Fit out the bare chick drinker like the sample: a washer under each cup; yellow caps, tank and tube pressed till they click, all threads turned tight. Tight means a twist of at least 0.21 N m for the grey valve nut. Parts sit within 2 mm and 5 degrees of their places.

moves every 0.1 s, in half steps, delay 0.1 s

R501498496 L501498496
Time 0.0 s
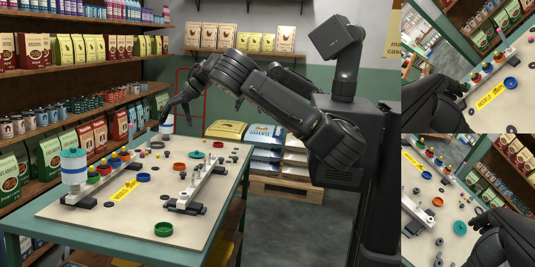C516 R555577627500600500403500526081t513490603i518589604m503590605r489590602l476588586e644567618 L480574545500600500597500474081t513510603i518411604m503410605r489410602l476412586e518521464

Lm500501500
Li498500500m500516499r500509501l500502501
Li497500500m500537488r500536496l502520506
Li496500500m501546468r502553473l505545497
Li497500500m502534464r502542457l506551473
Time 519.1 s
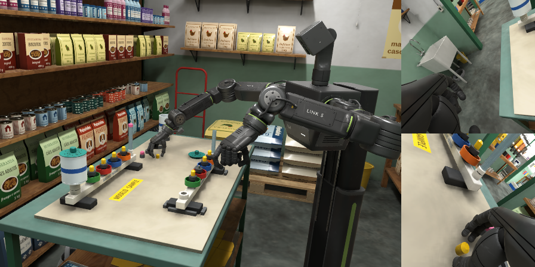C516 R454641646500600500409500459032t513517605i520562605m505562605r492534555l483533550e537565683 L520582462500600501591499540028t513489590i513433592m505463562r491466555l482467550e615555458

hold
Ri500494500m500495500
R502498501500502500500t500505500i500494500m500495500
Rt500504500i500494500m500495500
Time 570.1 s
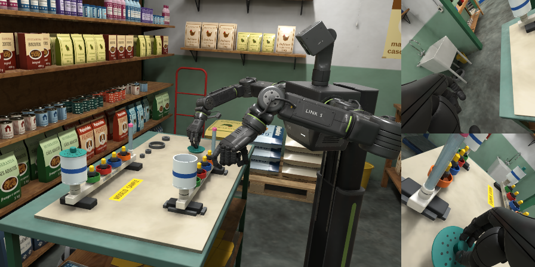C516 R499622635500600501453501412013t513526605i520552605m506551605r492533550l482534545e563563705 L520582462500600501592499540028t513489590i513432592m505463562r491466555l482467550e614555458

R492442364
R493444362m499496499r500501499l500501499
R492444364499498502500e410484427
R491444362e412476417
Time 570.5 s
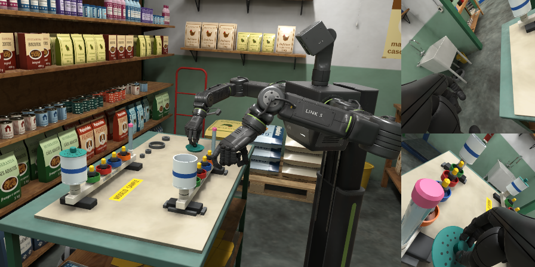C516 R498613613501600501454501411013t513526605i520552605m505551605r492534548l482535543e549562695 L520582462500600501592499540028t513489590i513432592m505463562r491466555l482467550e614555458

R491444363
R493444362r499501499
R492444364t501511497i499493498
R492444364497498501500t502513496m500495498
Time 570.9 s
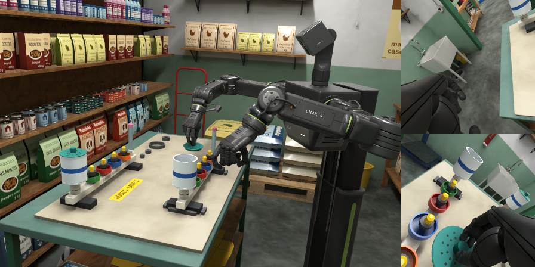C516 R496604591500600501454501411013t513526605i520552605m505551605r491535547l482535543e535558680 L520582462500600501592499540028t513489590i513432592m505463562r491466555l482467550e614555458

R492444364t502514496i499492498m500494498r500501499e441472385
R492444364i499492497e449468377
R492444364e457466372
R492444364i498492497e467468369
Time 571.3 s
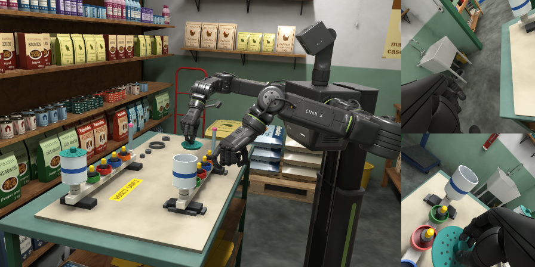C516 R494595569500600501455501411012t513526605i521551605m505551605r491536547l482535543e526553661 L520582462500600501592499540028t513489590i513432592m505463562r491466555l482467550e614555458

R492444364e477472367
R492444364499498502500e487474362
R492444366e496476355
R490446365e508476351
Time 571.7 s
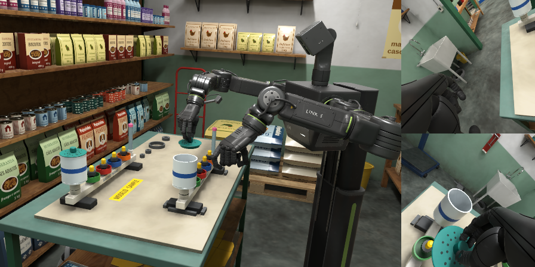C516 R492587546500600501456501410012t513526605i520552605m505551605r491536547l482535543e523548639 L520582462500600501592499540028t513489590i513432592m505463562r491466555l482467550e614555458

R492454366497498501500
R491476374
R494504388
R494532421
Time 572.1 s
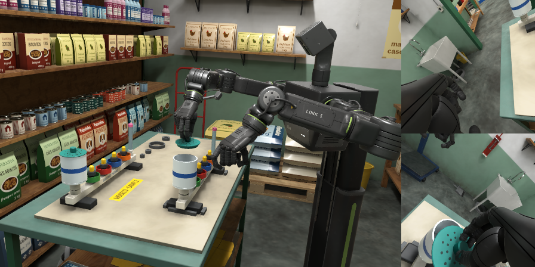C516 R491582525500600501457501410012t513526605i520552605m505551605r491536547l482535543e527547616 L520582462500600501592499540028t513489590i513432592m505463562r491466555l482467550e614555458

R496546455
R498538484
Rt500512496m500496498
Rt500510497i499494498m500497499
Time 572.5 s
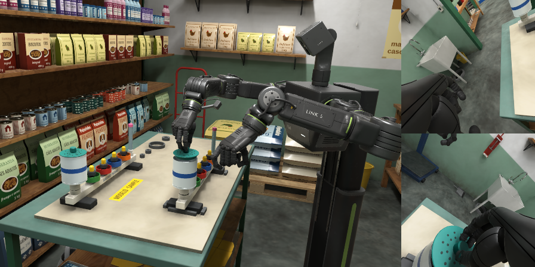C516 R490588519500600500456500410012t513526605i520552605m505551605r491536547l482535543e528551609 L520582462500600501592499540028t513489590i513432592m505463562r491466555l482467550e614555458

hold
Rt501510497
hold
hold
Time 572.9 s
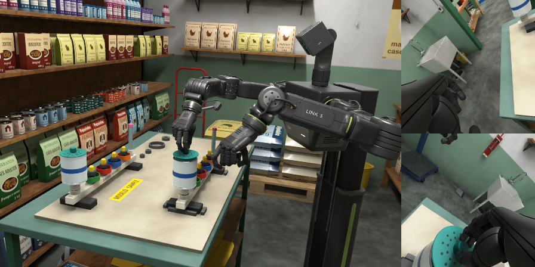C516 R490588519500600500456500410013t512526605i520552605m505551606r491536547l482535543e528551609 L520582462500600501592499540028t513489590i513432592m505463562r491466555l482467550e614555458

hold
R502498507
hold
hold
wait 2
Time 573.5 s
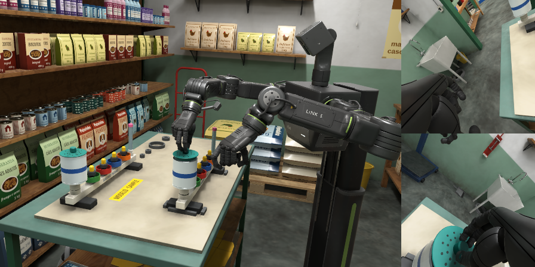C516 R490588519500600500456500410013t512526605i520552605m505551606r491536547l482535543e528551610 L520582462500600501592499540028t513489590i513432592m505463562r491466555l482467550e614555458

R502500507499500502500
R503502508499500504500
R503506508
R503508508
R502512505
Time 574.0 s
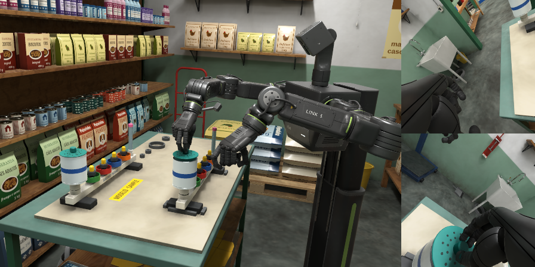C516 R490589520498600499456499410013t512526605i520552605m505551606r491536547l482535543e527551611 L520582462500600501592499540028t513489590i513432592m505463562r491466555l482467550e614555458

R503512503
R503512503
R503508503
hold
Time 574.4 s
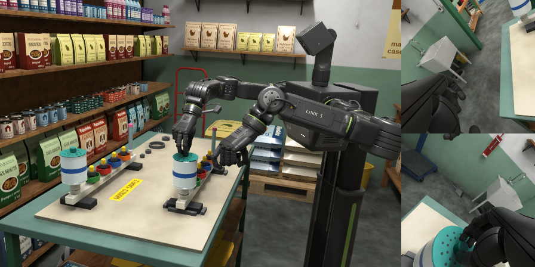C516 R490591520498600500456499410013t512526605i520552605m505551606r491536547l482535543e527552611 L520582462500600501592499540028t513489590i513432592m505463562r491466555l482467550e614555458

hold
hold
Rt501505499i499497499m500498499
Rt500501500i500500501m500499500
Rt500499500i500501500m500501500
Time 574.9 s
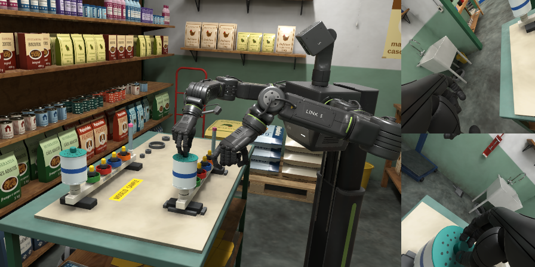C516 R490591520498600499456499410014t512526605i520552605m505551605r491536547l482535543e527552611 L520582462500600501592499540028t513489590i513432592m505463562r491466555l482467550e614555458

R503496503t500499500i500501500m500502500
R503484503t500498500i500502500m500503500
R500470500t500497500i500503500m500503500
R493468484t500494500i500507500m500507500r500500502l500499502
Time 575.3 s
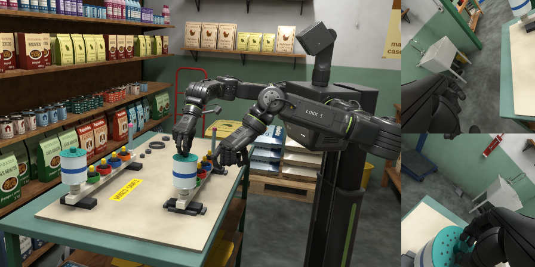C516 R490590520498600499456499410018t512523605i520554606m505554606r491536547l482535543e527552611 L520582462500600501592499540028t513489590i513432592m505463562r491466555l482467550e614555458

R486478469r500499503l500498503
R484494468r500498506l500498505
R490504477
R495510490r500500503l501500503
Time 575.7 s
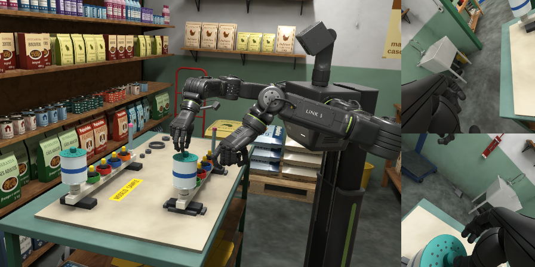C516 R488587515499600500457499410030t512518605i520560606m505560606r492534552l482533547e531552603 L520582462500600501592499540028t513489590i513432592m505463562r491466555l482467550e614555458

R498510499r500500502
R500512504r500500502l501500501
R500514506l500500501
R500518506r500500501
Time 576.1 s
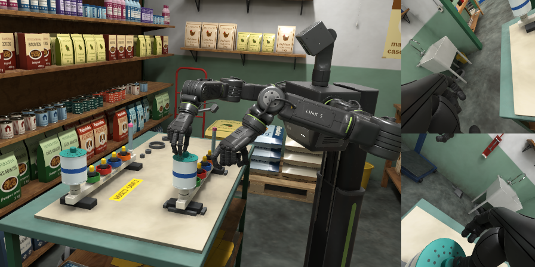C516 R487589515498600499456499410030t512518605i520561606m505560606r492534555l482533549e531552602 L520582462500600501592499540028t513489590i513432592m505463562r491466555l482467550e614555458

R498522506e500508500
R497524503
hold
hold
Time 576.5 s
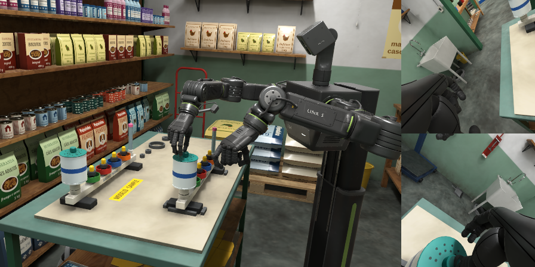C516 R487589515498600500456499410028t513520604i520561606m505560606r492534555l482533550e531552602 L520582462500600501592500540028t513489590i513432592m505463562r491466555l482467550e614555458

Rt500497501
Rt500496501
hold
R497516503t500490501i500505500m500505500
R497506503t500482501i500511500m500511500
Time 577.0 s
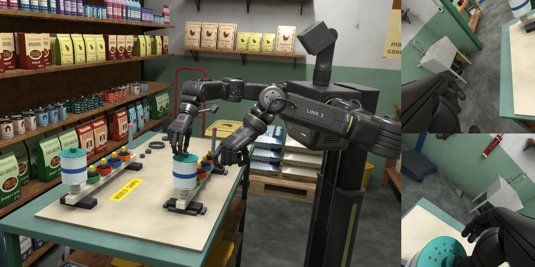C516 R487589515499600500456500410028t513520604i520561606m505561606r492534555l482533550e532552601 L520582462500600501592500540028t513489590i513432592m505463562r491466555l482467550e614555458

R499496504t500474500i500515500m500515500
R499484504t500472499
R505468510t500477497
R514444518t500498499
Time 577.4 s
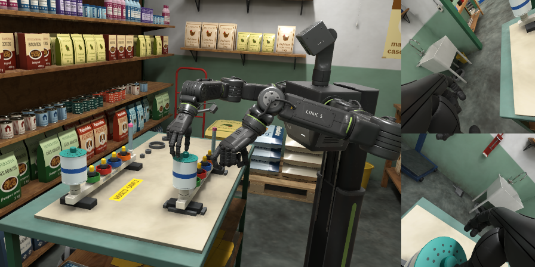C516 R486589515499600500456500410068t513495604i520576606m505576606r492534555l482533550e531551602 L519583462501600501592499540028t513489590i513432592m505463562r491466555l482467550e614555458

R531430531t499508501
R546426548t499510502e481452566
R554426560t500506501
R558430565
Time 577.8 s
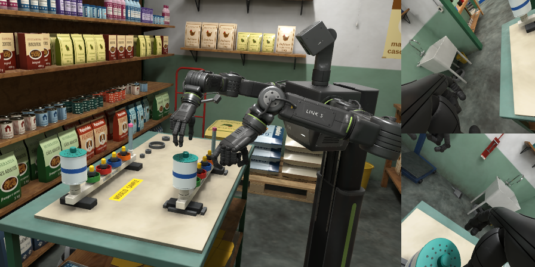C516 R491578519498600499456498410064t512500605i520577606m505576606r492534555l482533550e528544612 L520582462500600501592499540028t513489590i513432592m505463562r491466555l482467550e614555458

R554438560
R545448550
R532464534
R520478521
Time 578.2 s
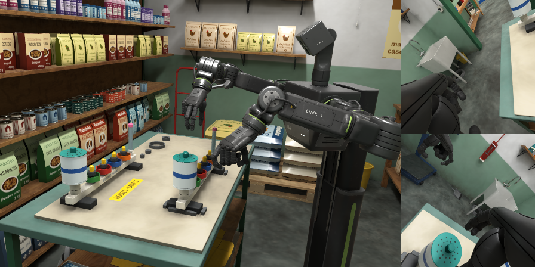C516 R498569528498600499456498410062t513502605i520577606m505576606r492534555l482533550e527538622 L520582462500600501592499540028t513489590i513432592m505463562r491466555l482467550e614555458

hold
hold
hold
hold
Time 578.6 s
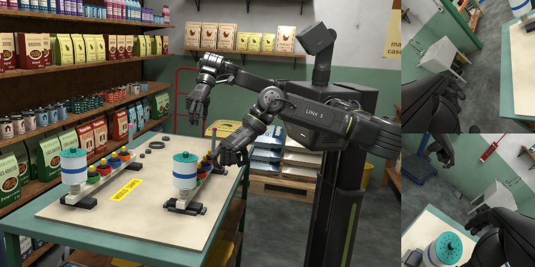C516 R500567530498600499456499410062t513502605i520577606m505576606r492534555l482533550e527538623 L520582462500600501592499540028t513489590i513432592m505463562r491466555l482467550e614555458

hold
hold
R501500503
hold
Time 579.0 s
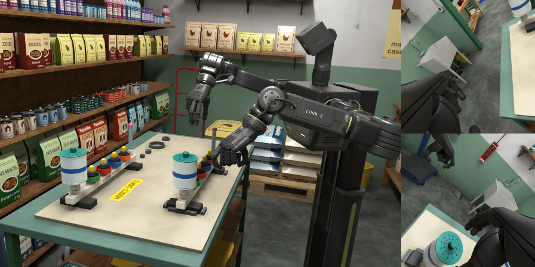C516 R500567530498600500456499410062t513502605i520577606m505576606r492534555l482533550e527538623 L520582462500600501592499540028t513489590i513432592m505463562r491466555l482467550e614555458

hold
hold
hold
hold
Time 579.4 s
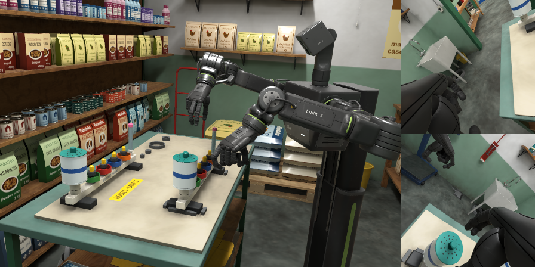C516 R500567530498600500456499410062t513502605i520577606m505576606r492534555l482533550e527538623 L520582462500600501592499540028t513489590i513432592m505463562r491466555l482467550e614555458

done
